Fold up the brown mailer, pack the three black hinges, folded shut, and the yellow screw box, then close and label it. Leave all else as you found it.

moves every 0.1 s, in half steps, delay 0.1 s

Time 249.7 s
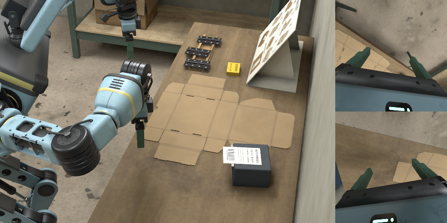C537 R477747558501600500484500599110e443704489 L464734663501600500485500599110e414693720

hold
R500494500e506516501 L500494500e508516501
R500478500e513534505 L500478500e520538502
R500462500500500498500e515534511 L500462500e526540497
R500454500e514524515 L500454500e527528489
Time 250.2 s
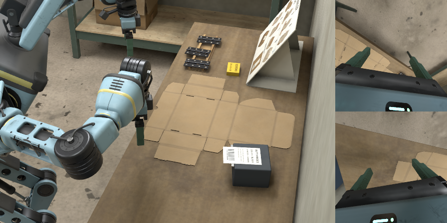C537 R477744558501600501484500599110e445708490 L464730663501600500485500599110e416697720

R500456500e512518519 L500456498e523520486
R502468500e510520519 L500468500e517514486
R502486500500500502500e508524517 Le509508493
Re503518508
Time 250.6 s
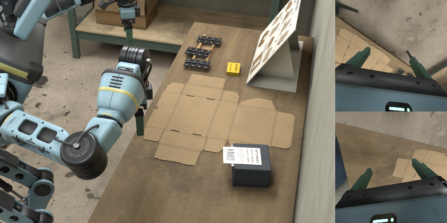C537 R477735558502600501484500599110e447712493 L463722663501600500485501599110e420701718

hold
hold
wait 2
B501501499
B502504497
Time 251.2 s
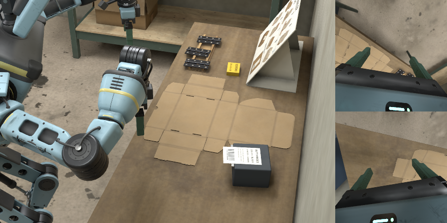C537 R477735558501600501484500599110e448714494 L464722663501600500485500599110e421701718

B503507495
B505510493
B507513491
B509517488
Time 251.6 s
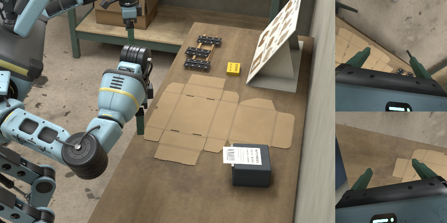C537 R478735559501600501486499599110e447714496 L465722664501600500486500599110e423701719

B511520486
B512522484
R500500502 B513525483
B515527481
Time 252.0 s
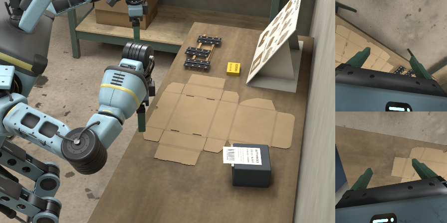C537 R479735563501600501490500599110e446714501 L471722668501600500490500600110e431701725

B516529479
B517531477
B518534476
B519535475
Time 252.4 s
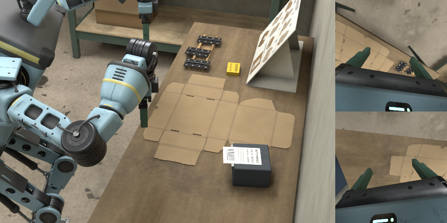C537 R482735568501600501496500600110e445714508 L480722674501600500497500600110e444701733

B520536474
B521537473
B521538473
B521538473
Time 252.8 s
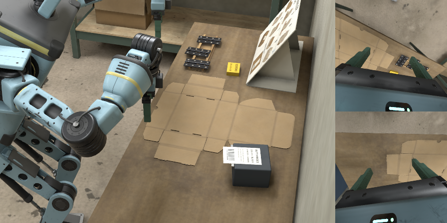C537 R486735575501600500505500600110e444714520 L494722681501600500506500600110e465701744

B521538472
B522539472
B522539472
B521538473
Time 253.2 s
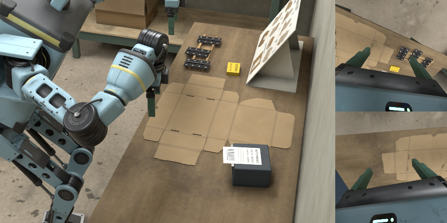C537 R490735581501600500512500599110e444714528 L505722685501600500513500599110e479701750

B520536474
B519535475
L500500498 B519534475
B518533476
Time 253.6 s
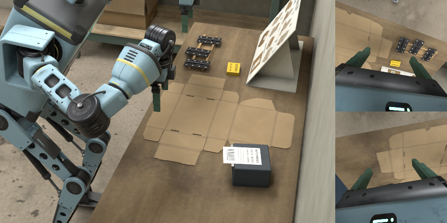C537 R495735587501600500521500598110e445714540 L520722690501600500522500598110e502701757

B517531478
B515528480
B514526481
B513524483
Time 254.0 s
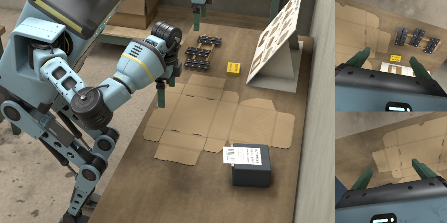C537 R499735592501600500527500596110e446714546 L530722693501600499527500596110e514701760

B511521485
B510518487
B508515489
B506512492
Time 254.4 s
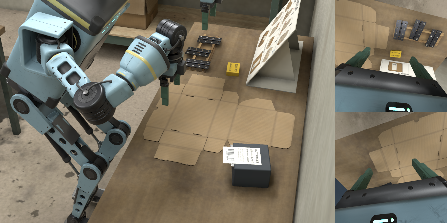C537 R502735595501600500532500595110e447714552 L539722694501600499532500595110e527701763

B505509494
B503506496
hold
hold
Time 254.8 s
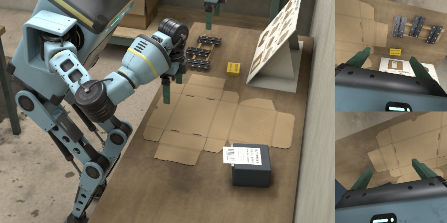C537 R504735596501600500533500594110e447714554 L542722695500600499534500594110e530701763

hold
hold
hold
R518510516505470491460e491482495 L469518471500524500460e503484490
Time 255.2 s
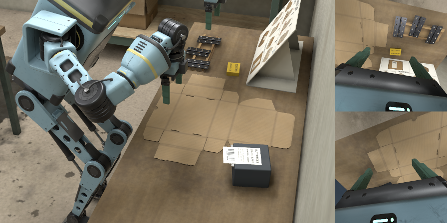C537 R503735596501600500533500594110e447714554 L541722694501600499534500594110e530701763

R535520533510442481460e489466493 L438534442498548502460e502468478
R540522538512432477460e489478493 L427540431498556502460e501462466
R540524538514430477460e496506498 L427540433498556502460e500468458
R542522540514428477460e506522503 L427540433498558502460e507484445
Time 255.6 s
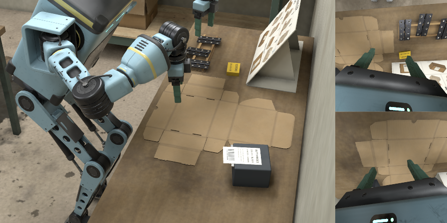C537 R509739601511599507500493600079e446710553 L531728685500600499558501581079e530696759

R542524540512430477460e511528507 L429542431498558502460e507504433
R540522542512430477460e515538511 L429542431498556502460
R538522540512430477464e517544514 L427540433498556504464
R536522541514430477500e520538516 L427540433498556504500
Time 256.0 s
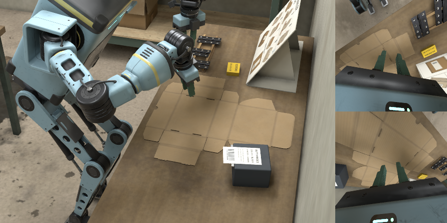C537 R518744610519595524447489584021e448716555 L515737670498600499587502549021e531696745

R536520541514430477500 L429540433498556502500
R534522541512430477500 L429540433498556502500
R532518537510434477500 L429538433498558502500
R520512522507458485500 L429540433498558502500
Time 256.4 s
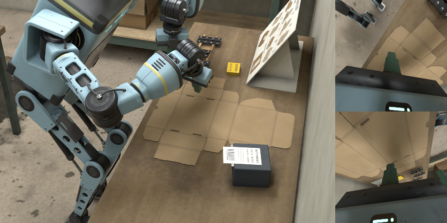C537 R526748619517589543411495545000e453724559 L499746655496600500600504508000e529701727

R507504507 L434538438498552502500e472518418
L458524462498532500500
L485508487
hold
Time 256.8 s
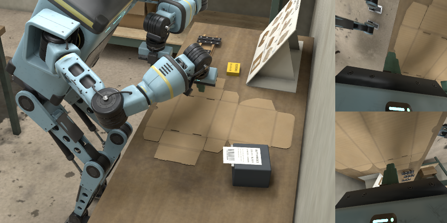C537 R529750622514586548404500528000e456726561 L486753643495600502596505472000e524705711

hold
R500546500 L498544498
R500590502 L496590496
R500610504500498500500e484546502 L496608496
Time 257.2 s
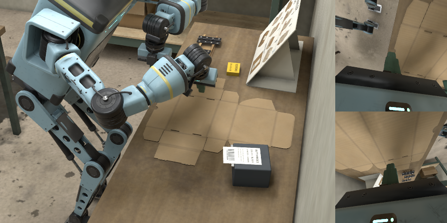C537 R529756622514587548404500528000e454731562 L486760643495600501596505472000e524711710

R498600502500498500500e486538503 L496598498
R492578503e486532501 L496574500500500500500
R488554503 L498548500
R486542503 L500524500
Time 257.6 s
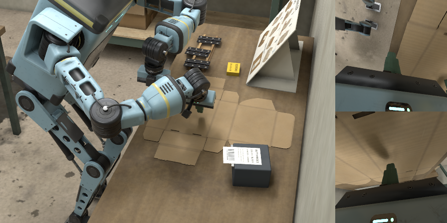C537 R528776622513587548404500527000e452738562 L485779643495600501596505472000e524720710

R488536505
R488532503
R488534503
hold
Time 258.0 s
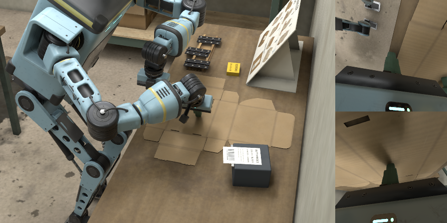C537 R528778623516586548404503528000e450739561 L485780642495600501596505472000e524720710

hold
L516506496
L529502493
L531490491499498492500
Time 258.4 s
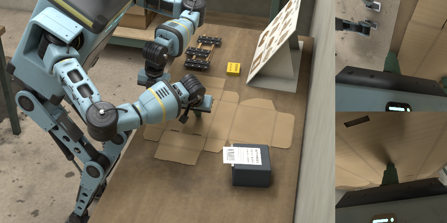C537 R528778623517586549404503528000e450739561 L486779642495600501596505472000e524720710

L520476494494498482500e502466498
L523462494485498473500e507454507
L529456491477500472500e507454511
L535456490478500476500
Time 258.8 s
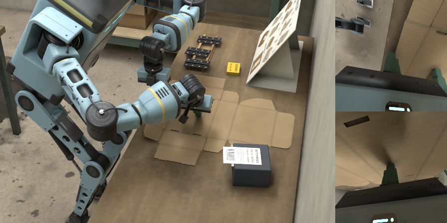C537 R528778623517586549404504528000e450739561 L488773642509599492595490472000e525713711

L541458488478500482500
L555464485474502476500
L566470481469504469500
L576480480473506467500
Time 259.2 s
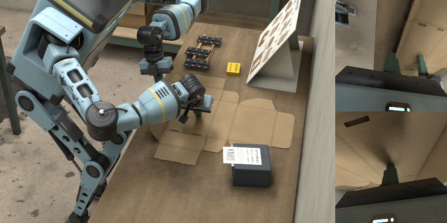C537 R528778623517586548404503528000e450739561 L495765639521595476592472473000e526708715

L570486481477506468540
L545492488486502479540
L520492496495500490540
L508494499498500496540
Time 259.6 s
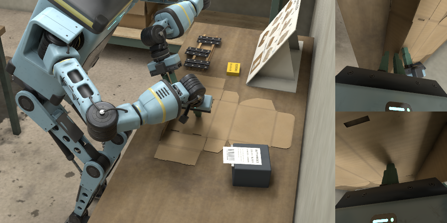C537 R528778623517586549404503528000e450739561 L506763637536586463585453476028e528707721

L506498497500500498540
L504502498500500500527
hold
hold
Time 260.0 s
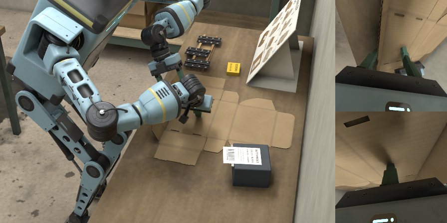C537 R528778623517586549404503528000e450739561 L506763636537585462585453476071e528706721

L506504499503500506500
L526526499512498535500
L546546499519498566500
L538550502522500582500
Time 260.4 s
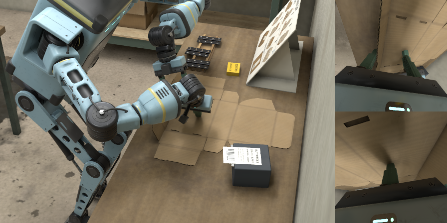C537 R528778623517586549404503528000e450739561 L510766636521592468592470474071e529709723

L517546504520500580500
L498550504513500553500e493550495
L490554503506500522500
L490538501501500506500
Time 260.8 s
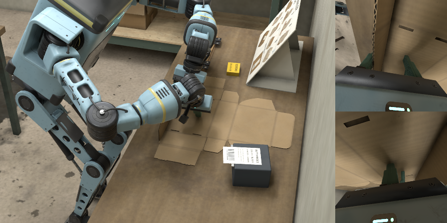C537 R528778623517586548404503528000e450739561 L512776637476595479595518473070e529722726

R490528503499500508500
R493496495497508512500
R500462482494520519500
R518446456490540523500
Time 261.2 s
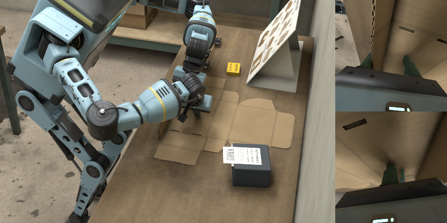C537 R527777622514587546405499532000e450738561 L512777637478595478595516473070e529722726

R528456437487558529500
R531468427485566534500
R531472425485568534500e527454507
R526482421483570530500e523458506
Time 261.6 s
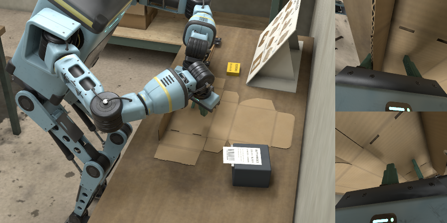C537 R533766606511595530435484574000e456727562 L512777637478595478595515473071e529722726

R522490415480572526500e515468505
R513504406478572520500e506478499
R508510401476570516500e500482498
R504516399475572514500e502486500
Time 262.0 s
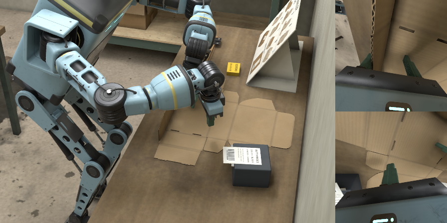C537 R535765589507599513478489597000e458723562 L512777637478595478595515473071e529722726

R503520405477568514500e504490504
R503542425481552510500
R503560451487534507500
R502558478494516505500
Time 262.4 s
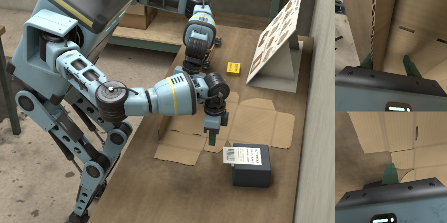C537 R535772571500600497523503597000e459721563 L512777637479595478595515473071e529722726

R501544492
R502524498500500498500
hold
R502502500500500500500
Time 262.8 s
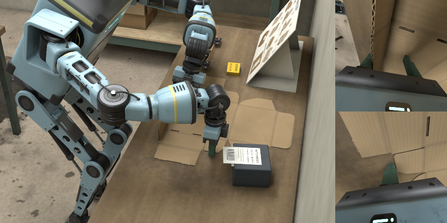C537 R535779570499600495527505596000e459725564 L512777637479595478595515473071e529722726

hold
hold
R502506500
R502510500
hold
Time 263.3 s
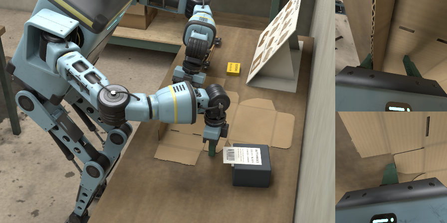C537 R535779570499600495527505596000e459725564 L512777637479595478595515473071e529722726

hold
R499508508
R498506518502502500500
R500494518508502499500
R502478516518500496500
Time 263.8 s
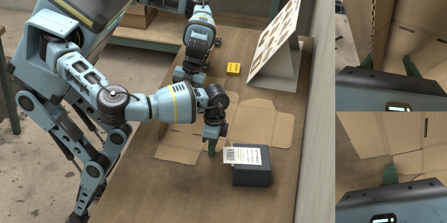C537 R535779571499600495528505596000e459726564 L512777637479595478595515473071e529722726

R504460522529498493500
R507454529535498492500
R510456539526498495500
R511462549512498499500e511484505
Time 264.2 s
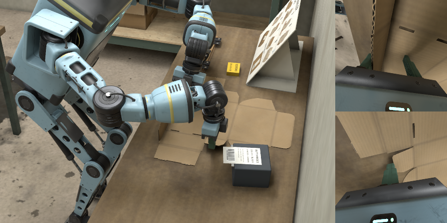C537 R535772573504599511529488595000e457725562 L512777637479595479595515473070e529722726

R516470563506498499500
R519482572506498501500
R520502576510498499500
R521512570512500497500
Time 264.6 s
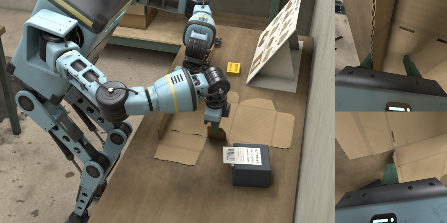C537 R539764587505598518527481594000e461723565 L512777637479595478595515473071e529722726

R520530562512500497500
R520542556512500497500
R514556545512500497500
R511560533510500497500e505528512
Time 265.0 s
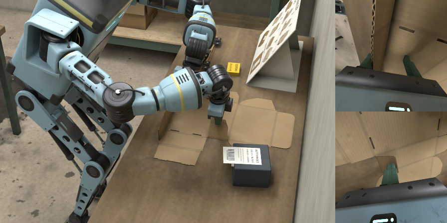C537 R543771600508596526527472592000e464729569 L512777637479595478595515473070e529722726

R506540516506500499500
R502510502
R498476484496500502500
R493448467490500503500
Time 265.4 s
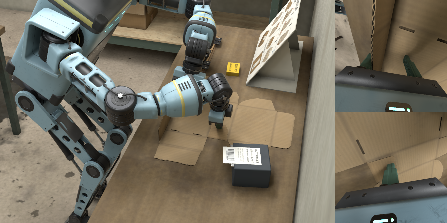C537 R544777603509595530527469591000e464730570 L512777637479595478595515473071e529722726

R489438447488500503500
R484444437488500503500
R476442444490500503500
R465444451490500503500
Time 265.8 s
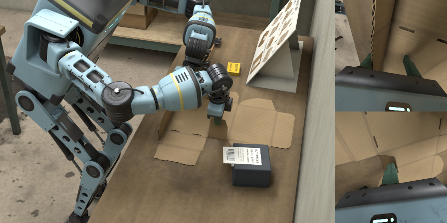C537 R541765594507597522527477593000e463724566 L512777637479595478595515473070e529722726

R446470445488500505500e458478462
R431502432486500505500e441490454
R424518425484500506500e431498453
R424520425484500506500
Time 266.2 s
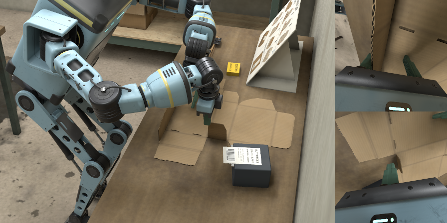C537 R529758582504599513528486595000e453719558 L512777637479595478595515473070e529722726

R424516427484500506500
R424518427484500506500
R429528431486498505500
R438540438488498505500
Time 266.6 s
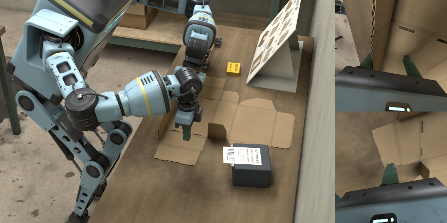C537 R510762564501600500528500596000e433720548 L512777637479595478595515473070e529722726

R462566462492500503500
R486584483e484522498
R500574496e494518501
R502548500
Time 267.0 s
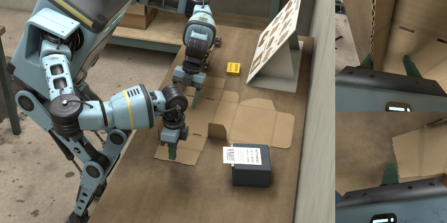C537 R503776557499600495528505596000e428723547 L512777637479595478595515473071e529722726

R502524500
hold
hold
R507508513 L494530501
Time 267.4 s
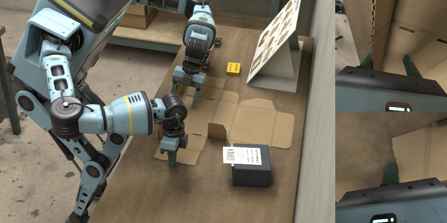C537 R503780557499600495528505596000e427724547 L512777637479595478595515473071e529722726

R510504523 L494532501
R513492525508500499500
R510476515518500496500
R510458521529500491500
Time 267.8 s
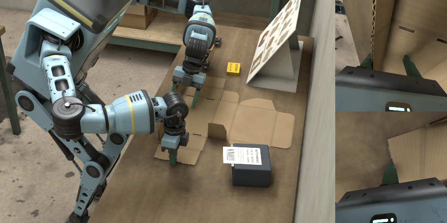C537 R503777559500600499529501596000e428724547 L512777637479595479595515473070e529722726

R513450531535498490500
R516452539527498493500
R519460546
R522468560
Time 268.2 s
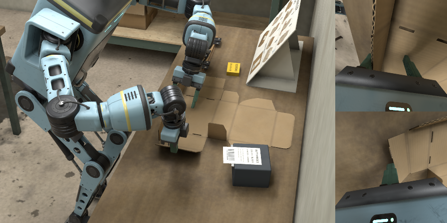C537 R505768564504599515528484595000e426722547 L512777637479595478595515473070e529722726

R518476563504498498500
R488492523505498489500e469492491
R448504481507500485500
R419508490504500483500
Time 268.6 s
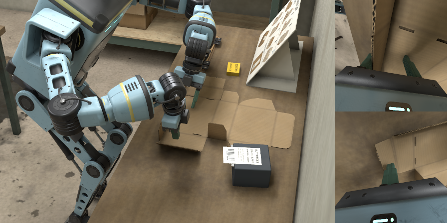C537 R504763571509598517527481594000e427721547 L512777637479595478595515473069e529722726

R414512527502500484500
R417518550501500486500
R427522559501500488500
R457532575
